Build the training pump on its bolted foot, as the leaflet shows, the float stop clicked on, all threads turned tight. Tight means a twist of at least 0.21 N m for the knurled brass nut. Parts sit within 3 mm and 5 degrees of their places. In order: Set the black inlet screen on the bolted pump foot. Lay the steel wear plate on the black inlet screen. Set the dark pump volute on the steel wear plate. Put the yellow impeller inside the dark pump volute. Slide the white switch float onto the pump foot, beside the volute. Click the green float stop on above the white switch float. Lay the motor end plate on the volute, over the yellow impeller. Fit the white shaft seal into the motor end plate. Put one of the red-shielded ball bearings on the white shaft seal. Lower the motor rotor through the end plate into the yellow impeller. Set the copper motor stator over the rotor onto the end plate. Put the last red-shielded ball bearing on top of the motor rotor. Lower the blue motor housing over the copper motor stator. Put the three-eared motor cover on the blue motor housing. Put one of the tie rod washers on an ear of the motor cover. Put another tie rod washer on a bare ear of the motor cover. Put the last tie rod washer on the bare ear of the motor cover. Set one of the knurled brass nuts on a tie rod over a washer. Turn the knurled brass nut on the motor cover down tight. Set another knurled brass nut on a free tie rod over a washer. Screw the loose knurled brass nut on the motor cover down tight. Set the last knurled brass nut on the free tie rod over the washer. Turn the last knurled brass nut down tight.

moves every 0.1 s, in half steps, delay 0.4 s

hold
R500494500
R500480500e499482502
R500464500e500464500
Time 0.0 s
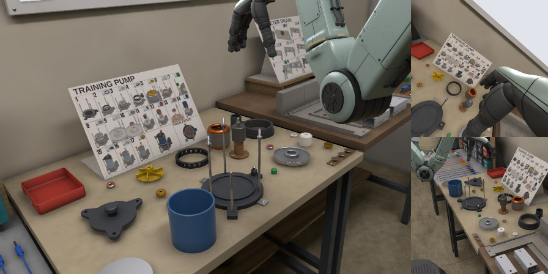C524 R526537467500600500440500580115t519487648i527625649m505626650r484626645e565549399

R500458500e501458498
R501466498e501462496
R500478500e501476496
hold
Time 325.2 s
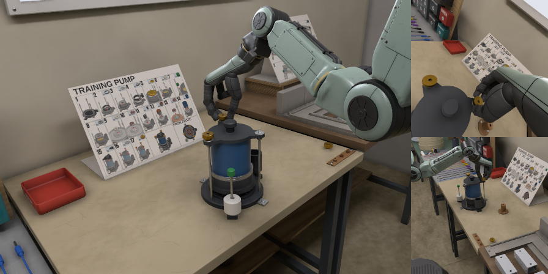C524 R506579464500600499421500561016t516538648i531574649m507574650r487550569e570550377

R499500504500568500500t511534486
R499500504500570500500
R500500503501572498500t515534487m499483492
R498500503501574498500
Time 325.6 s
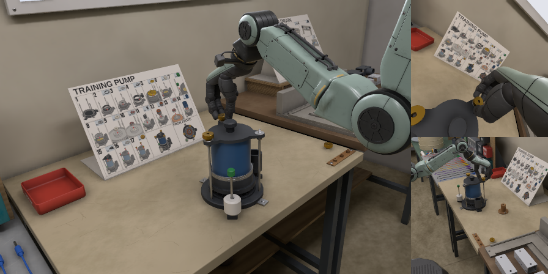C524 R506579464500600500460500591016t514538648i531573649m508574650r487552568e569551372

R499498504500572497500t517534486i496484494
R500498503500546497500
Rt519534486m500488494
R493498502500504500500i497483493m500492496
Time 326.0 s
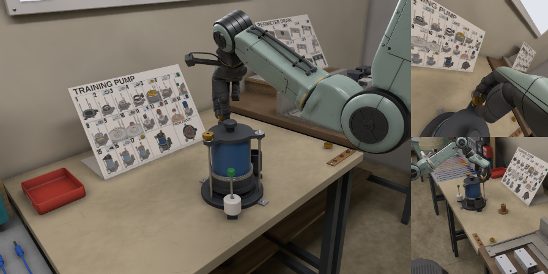C524 R506579464499600500512500599014t511539647i532573649m507573649r487552568e563550374

hold
Rt520534486i496481493
Rt516526491i496486495m500494497
Rt506509498i499495499m500498499
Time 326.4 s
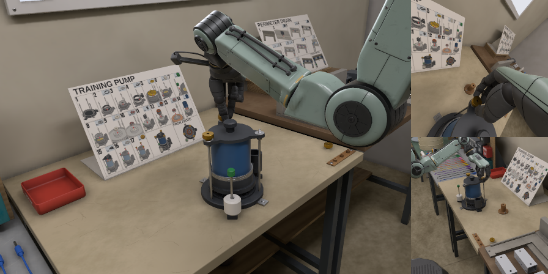C524 R507579464500600500532500595012t511540647i531574649m507568647r487552568e559549376

Rt500499500i501500500m500501500
hold
Rt501500500i500501500
Rt502500500i499502500m500501500
Rt502498500i500504500m500503500
Rt502497500i500504500m500504500
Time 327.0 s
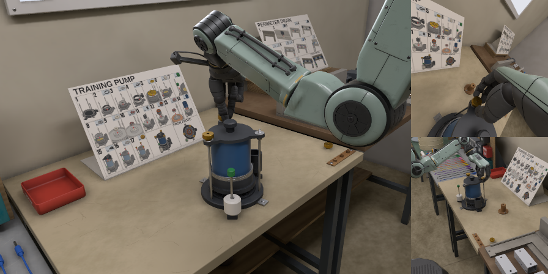C524 R507579464500600500532500595015t510538647i532575650m507570648r487552568e559549376

Rt502497500i500502500m500504500
Ri500499500
R500498500
R500484500t500501500m500499500
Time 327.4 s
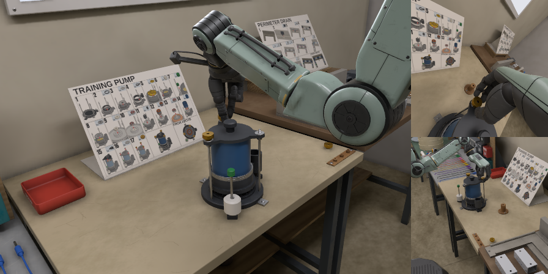C524 R506579464500600500532500595022t511535647i532578650m507573648r487552568e559549377

R502470501t502498500i500502500m500502500r500499503
R509462504500496500500t504494501i499506500m501507501r500497507
R521462508498492499500t506493501i499507500m501509501r500497508
R540480517498486499500m501507501r500499506
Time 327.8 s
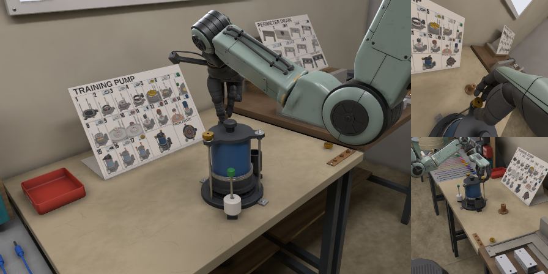C524 R506578464500600500532500595024t512533647i532577650m507575648r487552568e558549377

R558502526500478500500t503498501r500500505
R575520533500472500500i500501500
R584528538500468500500t501500500
R586534539502466501500m500501501
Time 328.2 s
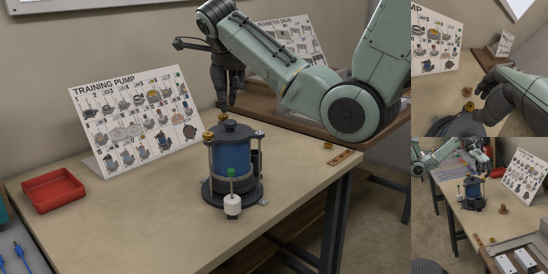C524 R510571466500600500526500596038t518527648i531584650m508584649r487549576e560549378

R586536539502466501500
R586538539503468500500
R586538539503468500500
R587540537500468500500
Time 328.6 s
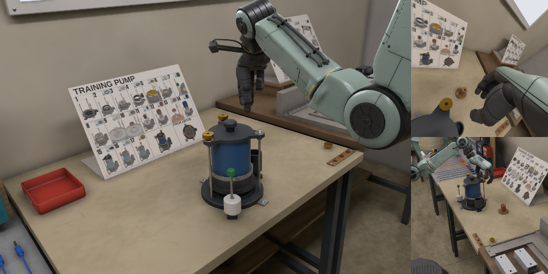C524 R528577474500600500503500600039t519527649i531585650m508585650r487549579e570551374

R586538539500468500500
R586538539503468500500
R586538539503468500500
R584538538500468500500
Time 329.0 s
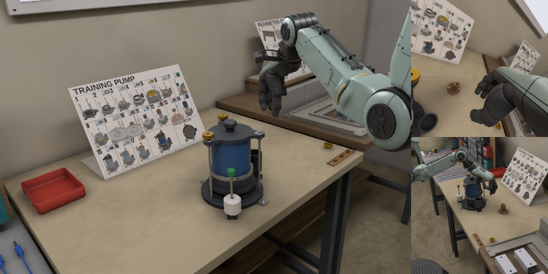C524 R547585483500600500477500597040t519527649i531585650m508586650r487549579e576552374

R584538538500466500500
R586540539501466498500
R584540538501468498500
R577538534500472500500
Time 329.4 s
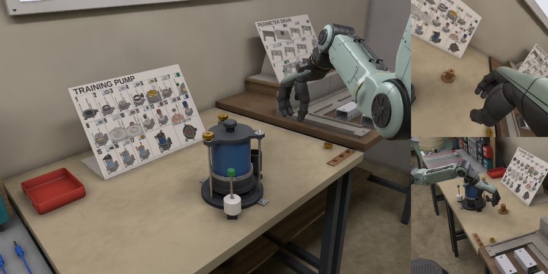C524 R566594491500600500453500589040t519527649i531585650m508586650r487549579e581550382

R571536532501474498500
R560538527501476498500
R549544521501482498500
R537546517501486498500
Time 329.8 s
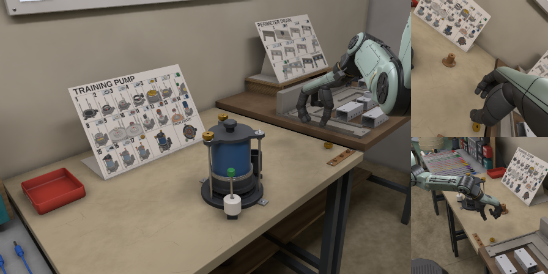C524 R584603500499600500433500574040t519527649i531585650m508586650r487549579e590544397

R520536507
R506524502
R498516499500500500500
R500508500
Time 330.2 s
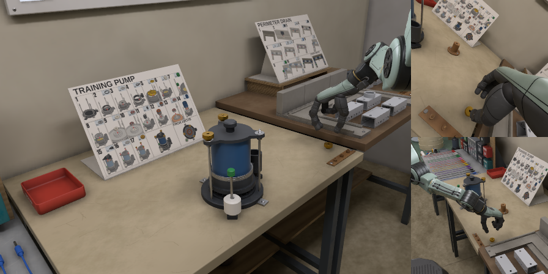C524 R595612505500600500423500563040t519527649i531585650m508586650r487549579e597536409

hold
R500502500
hold
hold
